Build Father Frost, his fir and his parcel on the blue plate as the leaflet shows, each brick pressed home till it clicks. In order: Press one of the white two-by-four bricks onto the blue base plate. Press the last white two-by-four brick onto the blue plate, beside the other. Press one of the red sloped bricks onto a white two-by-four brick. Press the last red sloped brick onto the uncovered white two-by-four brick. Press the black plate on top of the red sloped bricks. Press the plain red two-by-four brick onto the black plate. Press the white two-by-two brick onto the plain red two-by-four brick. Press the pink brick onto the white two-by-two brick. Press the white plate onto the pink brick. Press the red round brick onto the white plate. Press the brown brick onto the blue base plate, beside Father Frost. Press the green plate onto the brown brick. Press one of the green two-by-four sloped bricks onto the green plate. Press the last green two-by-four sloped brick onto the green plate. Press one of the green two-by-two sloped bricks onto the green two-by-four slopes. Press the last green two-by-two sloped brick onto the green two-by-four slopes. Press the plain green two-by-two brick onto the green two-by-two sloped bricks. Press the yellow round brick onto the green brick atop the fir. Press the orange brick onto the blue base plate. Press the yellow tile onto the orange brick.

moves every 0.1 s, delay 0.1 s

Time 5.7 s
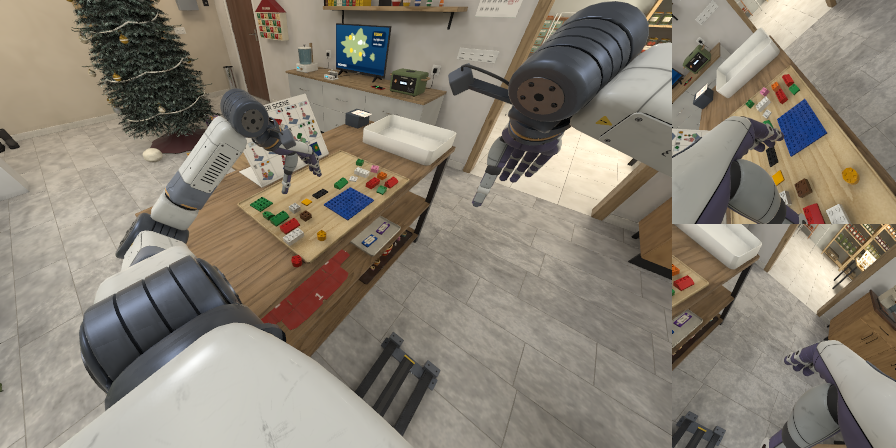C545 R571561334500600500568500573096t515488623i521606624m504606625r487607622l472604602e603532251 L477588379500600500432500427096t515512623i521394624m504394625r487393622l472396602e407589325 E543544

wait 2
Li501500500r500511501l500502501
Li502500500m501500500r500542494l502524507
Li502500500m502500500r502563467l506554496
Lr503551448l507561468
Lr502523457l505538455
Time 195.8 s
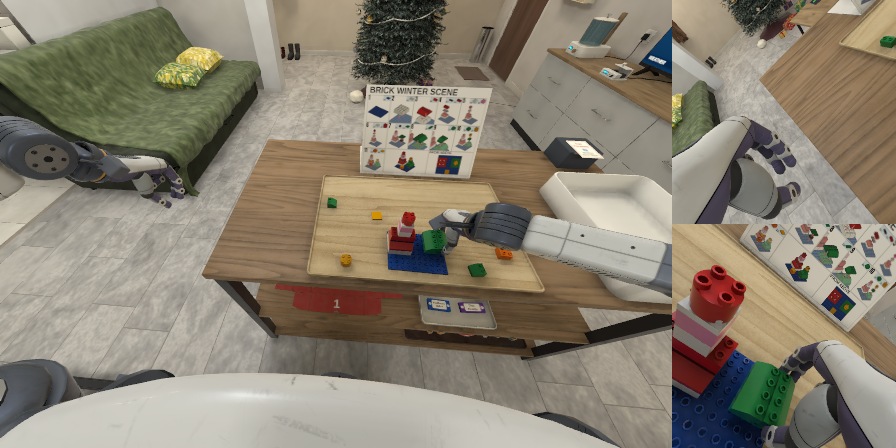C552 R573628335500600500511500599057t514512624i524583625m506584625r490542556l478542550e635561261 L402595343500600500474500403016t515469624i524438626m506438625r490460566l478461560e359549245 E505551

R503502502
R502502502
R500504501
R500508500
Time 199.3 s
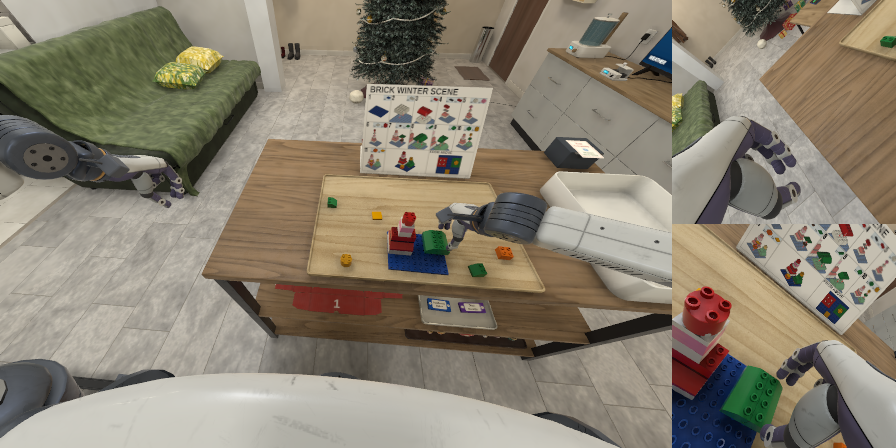C552 R574622335500600500511500599053t515512625i523580626m507580626r490540565l479539559e636558259 L402595343500600500474500403016t515469624i524438626m506438625r490460566l478461560e360549245 E505551

R529502477500496500500t500502500i500496500m500496500
R536505472500495500500t500503500
R536508471500494500500t500503499i500497499m500497499
R534510473500495500500t501513498i500493499m499494498r500501498l500501498
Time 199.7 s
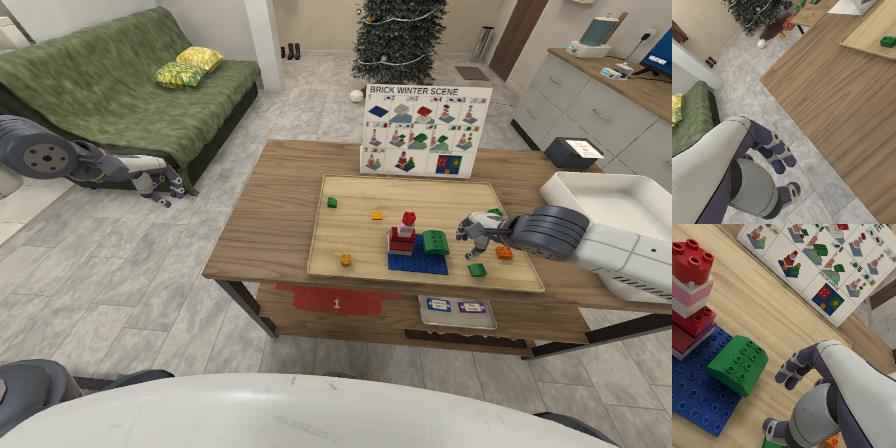C552 R586622326500600500505500600040t515519625i523574626m507574626r490540565l479539559e640557244 L402595343500600500474500403016t515469624i524438626m506438625r490460566l478461560e359549245 E505551

R526512479500496500500t500501500i501500500m499500500r500500501l501500500
R518511486500497500500m500502501l500500501
R510509492i500504500
hold
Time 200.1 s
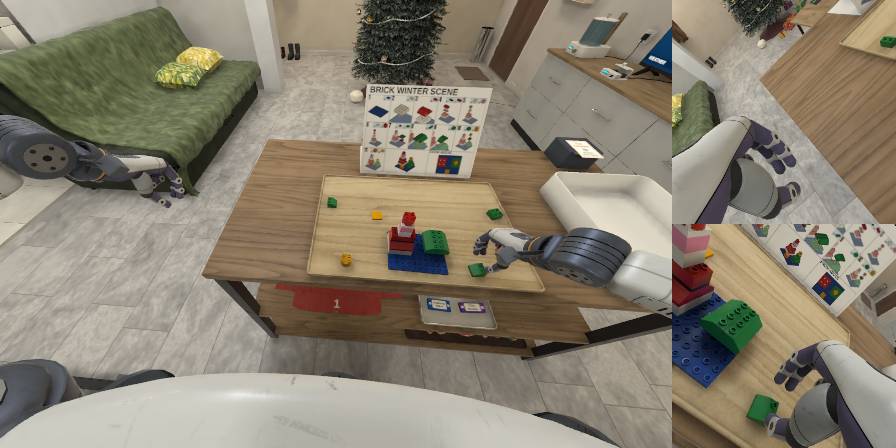C552 R595626318500600500500500600035t515522624i524572625m506573625r490540566l479539560e641555229 L402595343500600500474500403016t515469624i524438626m506438625r490460566l478461560e359549246 E505551

hold
hold
R500511500
R500521500
R500525500
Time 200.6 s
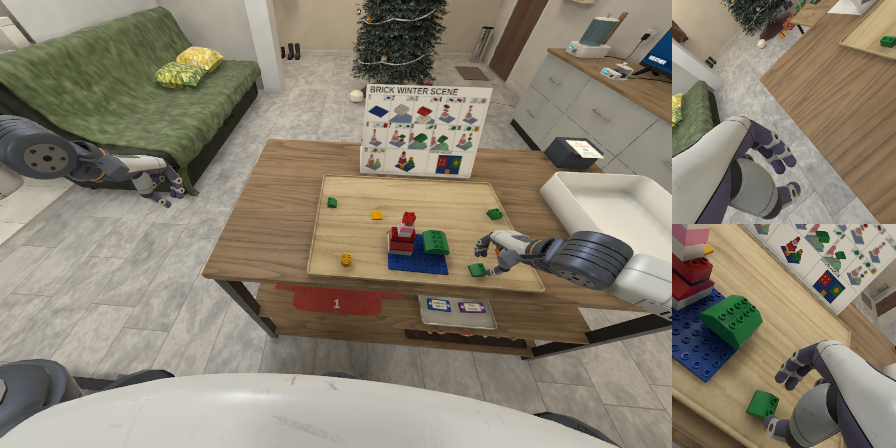C552 R596628318500600500500500600038t515521624i524573625m506573625r490540566l478539560e642555228 L402595343500600500474500403016t515469624i524438626m506438625r490460566l478461560e360549246 E505551

R500520501
R500512500
hold
hold
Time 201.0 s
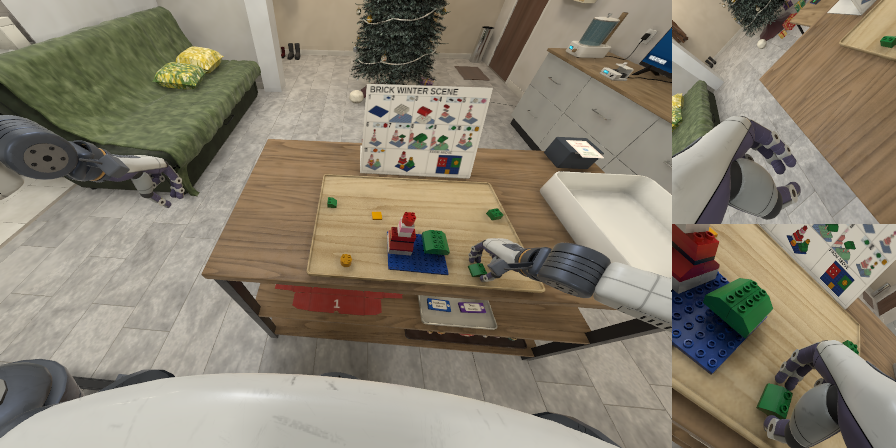C552 R596636318500600500500500600038t515521624i524574625m506573625r490540566l478539560e641556231 L402595343500600500474500403016t515469624i524438626m506438625r490460566l478461560e359549245 E505551

R500500500
hold
Rt500506500i500496500m500495500
R500501500
R500502500t500506500i500496500m500495500
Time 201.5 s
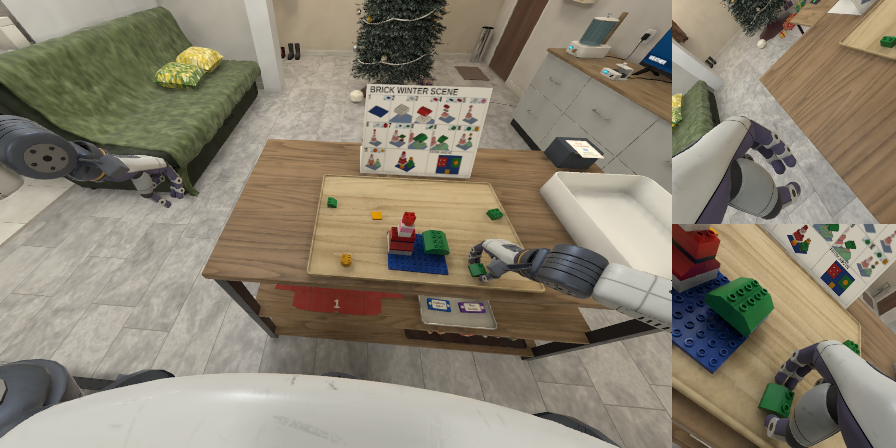C552 R596636318500600500500500600033t515523625i524572625m506571625r490540566l478539560e641556231 L402595343500600500474500403016t515469624i524438626m506438625r490460566l478461560e359549245 E505551

Rt500501500i500496500m500499500
hold
Rt501508498m500496498r500500499l500500499
R500499500t502525492i499491497m499488495r500500498l500500498
R500495499t504539484i498483494m499481492r500500497l501500497
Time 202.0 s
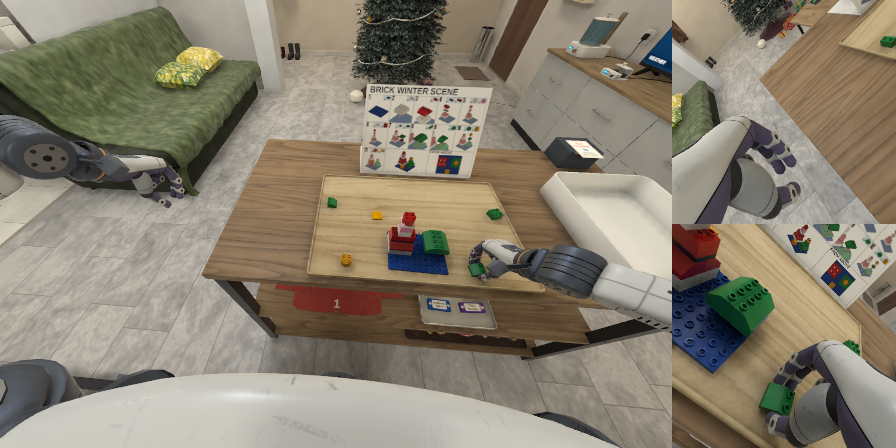C552 R596637318500600500500500600028t515526624i524569625m506568625r490540566l478539559e641556231 L402595343500600500474500403016t515469624i524438626m506438625r490460566l478461560e360549245 E505551

R500488500t505541481i497480493m499479491r500500497
R500480500r500500497l501501497
R500481500r500500497
R500488500r500500497l500500498
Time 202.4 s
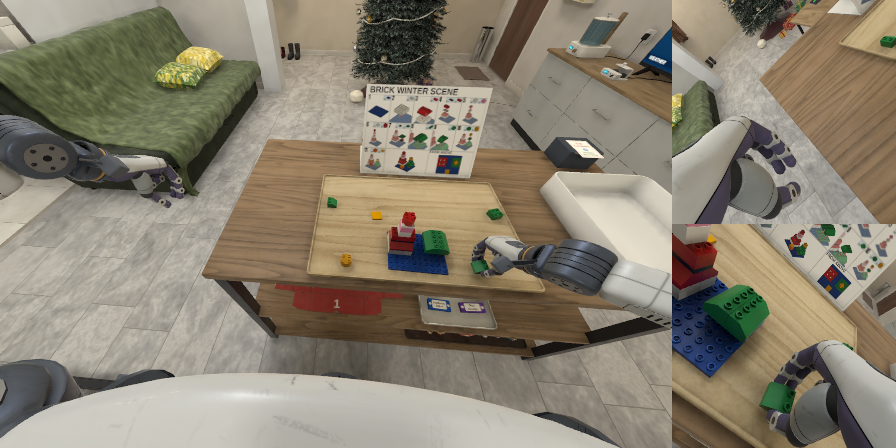C552 R596633318500600500500500600025t515528624i523568625m506568625r491540563l479539557e641556230 L402595343500600500474500403016t515469624i524438626m506438625r490460566l478461560e359549245 E505551

Rr500500497l500500498
hold
Rr499501497l500501498
R500500500
R500494500
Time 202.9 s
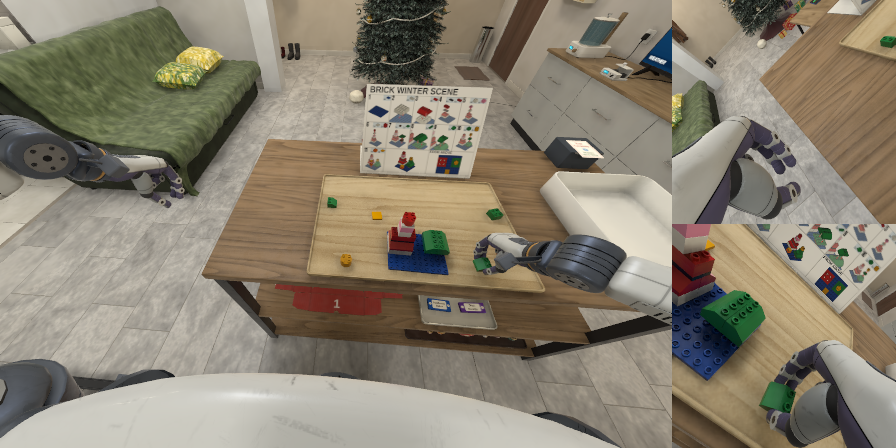C552 R596630318500600500500500600025t515528624i523568625m506568625r490540559l479540553e641555229 L402595343500600500474500403016t515469624i524438626m506438625r490460566l478461560e359549245 E505551

R500488500500499500500t504539481r500501499l500501498
R499480501500497500500
R497476502500494500500
R492479505500487500500r500502499
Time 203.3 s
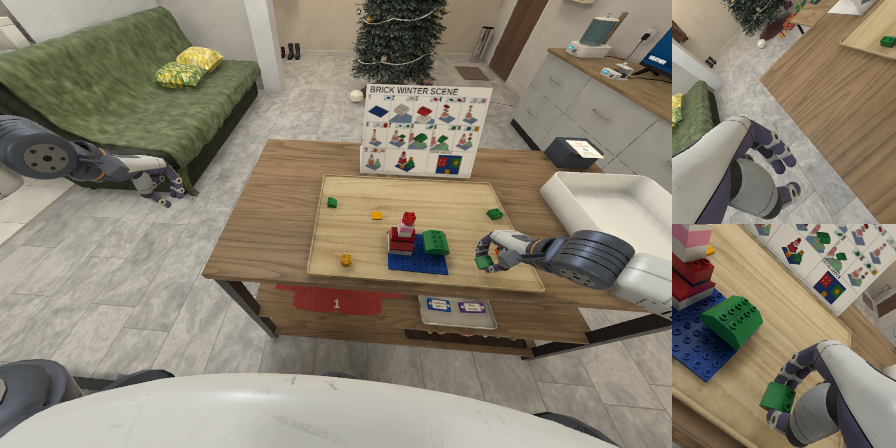C552 R595626318500600500498500600025t515528624i523568625m506568625r490541557l478541551e641554227 L402595343500600500474500403016t515469624i524438626m506438625r490460566l478461560e359549245 E505551

R488486507500480500500
R484492509500474501500
R483494510500471501500
R482495511500469500500
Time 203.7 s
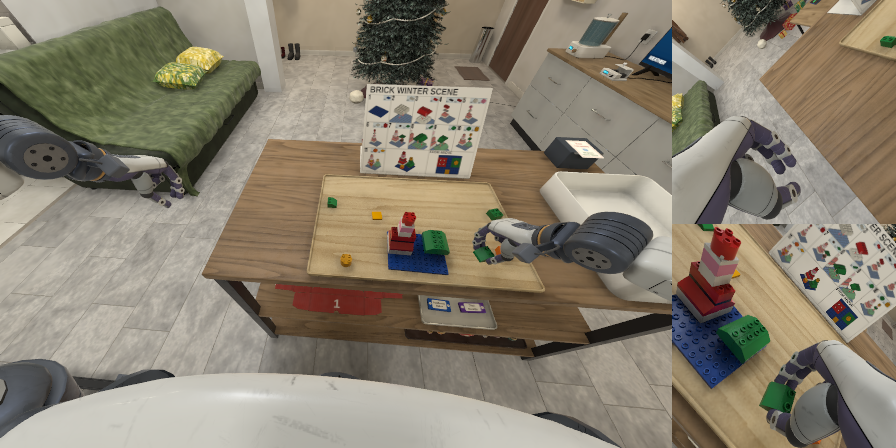C552 R592620320500600500480500598025t515528624i523568625m506568625r490543556l478542551e642554229 L402595343500600500474500403016t515469624i524438626m506438625r490460566l478461560e360549246 E505551

R481495511500468500500
R481494511500468500500e499500527
R481495510500469500500e498498528
R482494510500469500500
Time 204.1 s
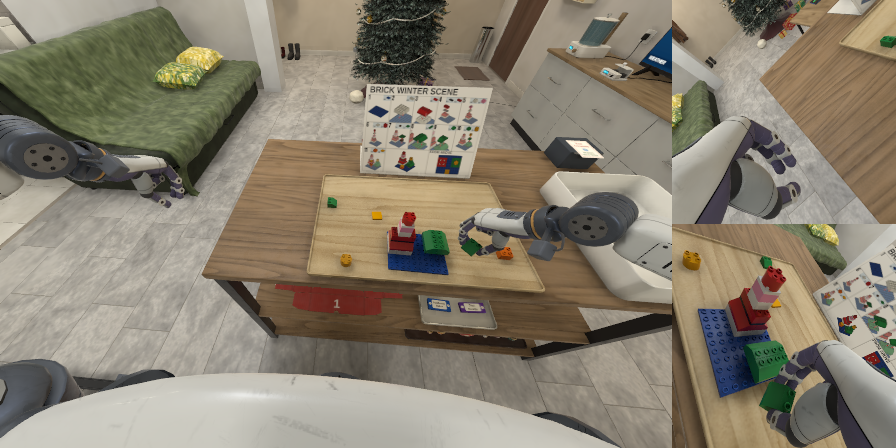C552 R584618324500600500438500579025t515528624i523568625m506568625r490543556l478542551e641555237 L402595343500600500474500403016t515469624i524438626m506438625r490460566l478461560e359549246 E505551

R481495510500469500500
R481495510500469500500
R481498510500469500500
R483505510500471500500
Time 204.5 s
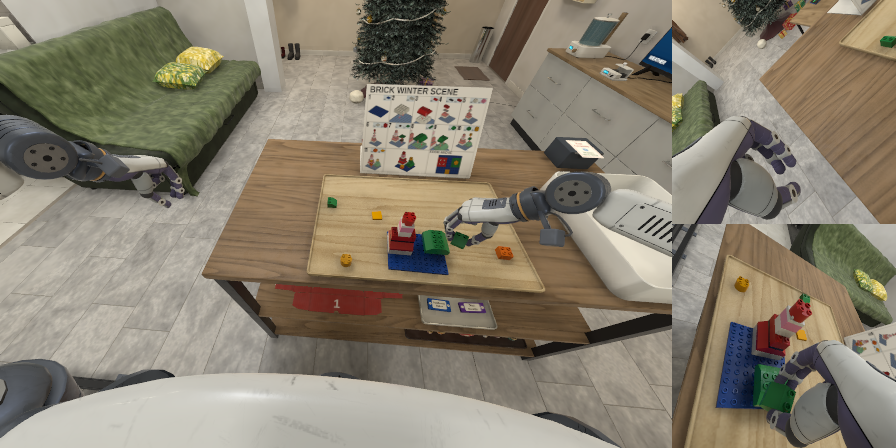C552 R578615328500600500415500552025t515528624i523568625m506568625r490543556l478542551e639555249 L402595343500600500474500403016t515469624i524438626m506438625r490460566l478461560e359549246 E505551

R485512509500474500500
R488515507500480501500
R492514504500486500500e492503519
R496509502500493500500
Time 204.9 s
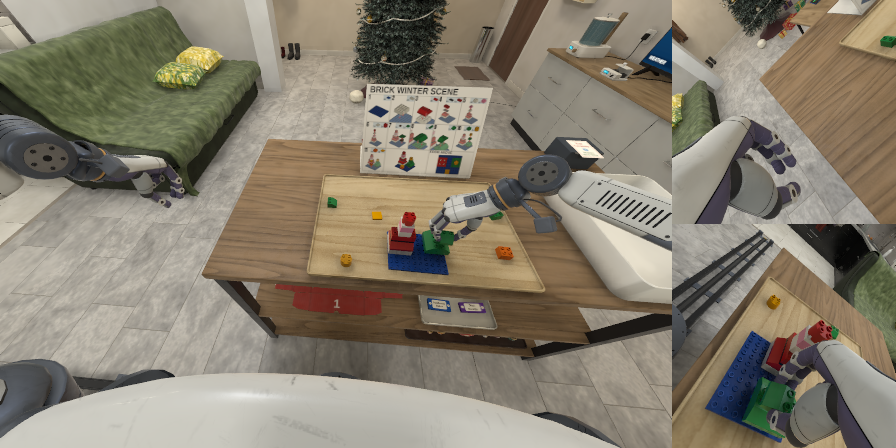C552 R571618332500600500401500515025t515528624i523568625m506568625r490543556l478542551e635558262 L402595343500600500474500403016t515469624i524438626m506438625r490460566l478461560e360549245 E505551

hold
hold
Rt503539482i499479493
hold
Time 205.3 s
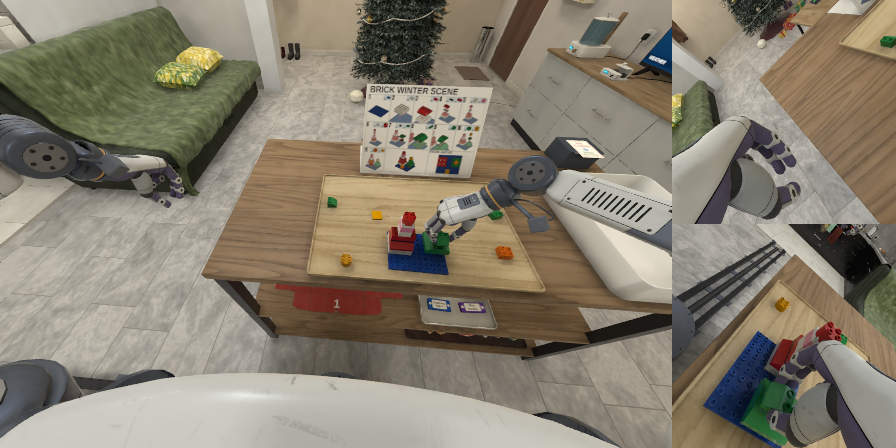C552 R570621332500600500400500508025t515528624i523568625m506568625r490543556l478542551e634558264 L402595343500600500474500403016t515469624i524438626m506438625r490460566l478461560e360549246 E505551

R501503499
R501508497
R501509497
R499506500
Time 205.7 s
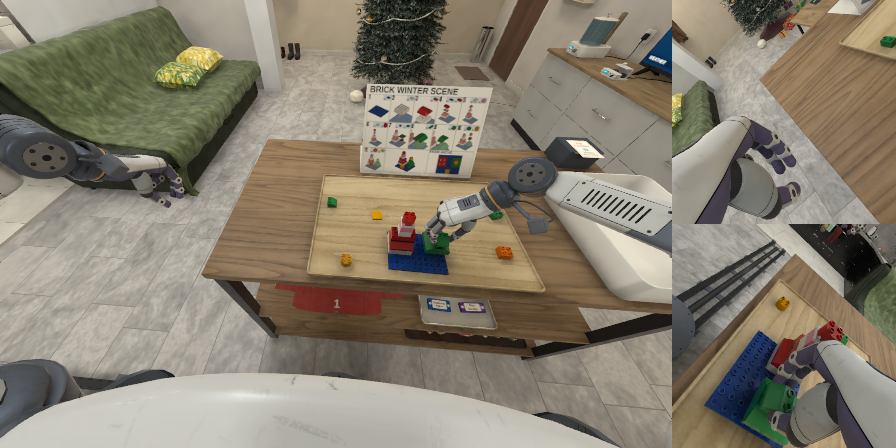C552 R570622332500600500400500509025t513528624i525568625m507569625r490543556l478542551e634558264 L402595343500600500474500403016t515469624i524438626m506438625r490460566l478461560e360549245 E505551

R498502503
R497502504
R498502501
R501502498t506539481i496481493
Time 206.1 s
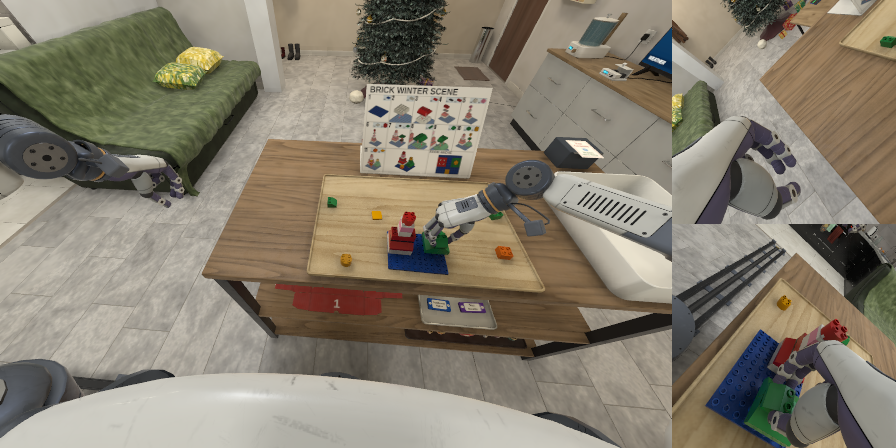C552 R570623332500600500400500509025t513528624i525567625m507568625r490543556l478542551e633559265 L402595343500600500474500403016t515469624i524438626m506438625r490460566l478461560e360549246 E505551

R503502496
R505502499
R503502501
R499502503
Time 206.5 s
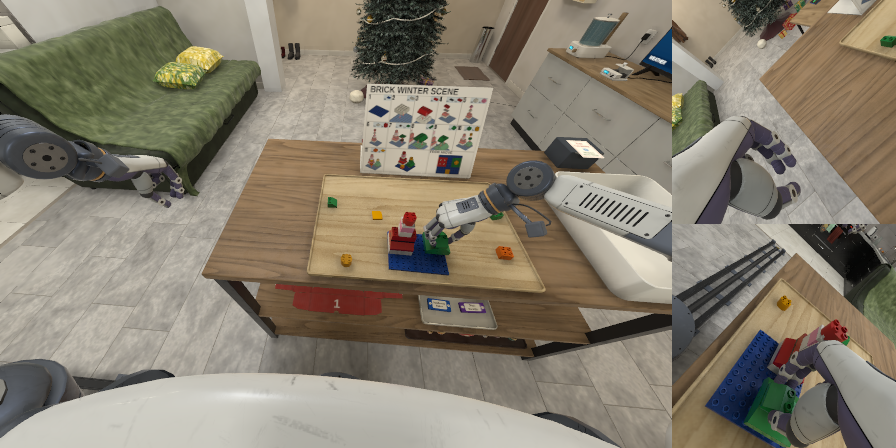C552 R570623332500600500400500509025t513528624i523568625m506568625r490543556l478542551e634559264 L402595343500600500474500403016t515469624i524438626m506438625r490460566l478461560e360549245 E505551

R497502502
R499502501
R500505500
R500511499
